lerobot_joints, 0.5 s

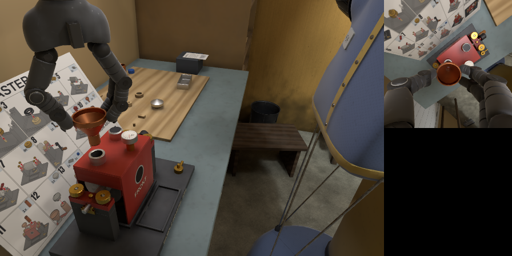R joints 125 -11 -108 85 -68 36 -36, 656 320 1065, -1 0 -100, -73 -68 1, 49, tips 0 -36 176, 15 35 178, -15 35 178. Torso joints 607. Camera 419 673 1293, 13 -83 -55, -98 -18 3
{"j1.pos": 124.8, "j2.pos": -10.7, "j3.pos": -107.7, "j4.pos": 84.9, "j5.pos": -68.3, "j6.pos": 36.3, "j7.pos": -35.8, "grip.pos": 32, "thumb_x.pos": 0.0, "thumb_y.pos": -36.1, "thumb_z.pos": 176.3, "index_x.pos": 15.2, "index_y.pos": 34.9, "index_z.pos": 178.0, "middle_x.pos": -15.2, "middle_y.pos": 35.4, "middle_z.pos": 177.8, "t1.pos": 606.6}

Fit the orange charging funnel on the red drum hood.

{"j1.pos": 123.7, "j2.pos": -10.7, "j3.pos": -107.9, "j4.pos": 85.7, "j5.pos": -67.6, "j6.pos": 34.5, "j7.pos": -34.9, "grip.pos": 22, "thumb_x.pos": 0.0, "thumb_y.pos": -24.7, "thumb_z.pos": 173.6, "index_x.pos": 15.2, "index_y.pos": 25.1, "index_z.pos": 176.1, "middle_x.pos": -15.2, "middle_y.pos": 26.6, "middle_z.pos": 176.0, "t1.pos": 606.6}
